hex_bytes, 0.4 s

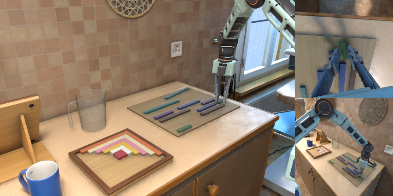R 352 477 1131, -1 100 0, 84 1 -54, 24. Base. Camera 513, -1 39 92, 100 1 0

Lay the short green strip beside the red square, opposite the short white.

804802823800800800D35800800800
